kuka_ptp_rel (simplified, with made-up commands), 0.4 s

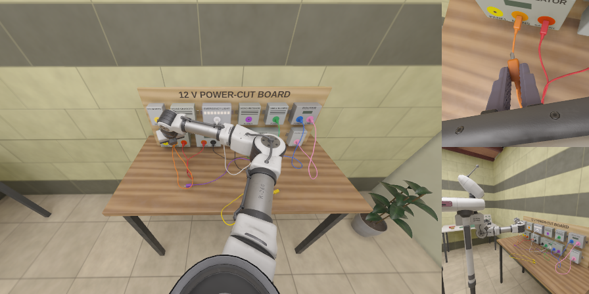R joints 24 94 -87 97 70 -68 49, 824 284 972, 47 28 -84, 49 -87 -1, 13. Torso joints 636. Base. Camera 255 5 1437, 76 4 -65, 6 -100 0

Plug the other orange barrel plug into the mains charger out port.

PTP_REL {A1 -0.76, A2 3.77, A3 0.97, A4 -2.52, A5 -3.03, A6 -5.73, A7 13.30}
GRIP(0.3)
SET_torso({t1 0.9})
